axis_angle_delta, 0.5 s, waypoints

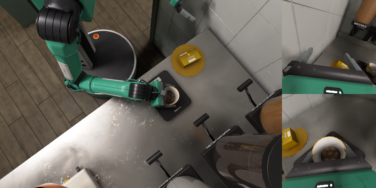R 531 -368 51, 78 12 -61, 15 -99 0, 83. L 586 11 208, 88 -41 -24, -40 -91 6, 110. Camera 404 -586 1072, -2 20 -98, 99 13 0

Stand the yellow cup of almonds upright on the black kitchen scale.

right position: 0.0 -0.1 -0.5; gripper: 7.9
left position: 0.0 0.0 0.0; rotation: -0.40 -0.91 -0.09 0.1
